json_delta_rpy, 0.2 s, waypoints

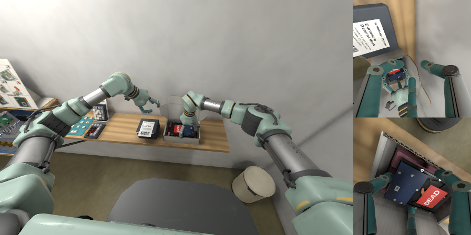R 571 -8 58, 5 4 -100, 1 100 4, 103, tips 0 -53 148, 55 29 147, -56 31 147. L 619 197 192, 39 -39 -84, 88 43 21, 44, tips 0 30 147, 26 -15 147, -26 -15 147. Base. Head 6 46. Camera 109 10 644, 69 7 -72, 10 -100 0

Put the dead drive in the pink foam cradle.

{"right": {"position": {"x": -0.8, "y": -0.1, "z": -12.6}, "rotation": {"roll": 0.2, "pitch": 2.1, "yaw": 0.0}, "grip": 0.62, "thumb": {"thumb_x": 0.0, "thumb_y": 7.0, "thumb_z": -0.2}, "index": {"index_x": -47.9, "index_y": -8.4, "index_z": -9.0}, "middle": {"middle_x": 48.0, "middle_y": -9.3, "middle_z": -8.0}}, "left": {"position": {"x": -0.2, "y": -0.4, "z": 0.2}, "thumb": {"thumb_x": 0.0, "thumb_y": -0.3, "thumb_z": 0.3}, "index": {"index_x": 0.7, "index_y": -0.4, "index_z": 0.3}, "middle": {"middle_x": -0.3, "middle_y": -0.1, "middle_z": 0.1}}, "base": {"forward": 0.1, "left": -0.1, "turn_left": 0.0}, "head": {"pan": -0.1, "tilt": 0.0}}
